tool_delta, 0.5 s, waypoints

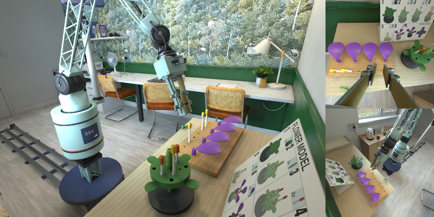R 88 286 700, 29 90 -31, -72 -1 -69, 28. Camera 493, -2 37 93, 100 4 0

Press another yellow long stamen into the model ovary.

R472471540501499500500
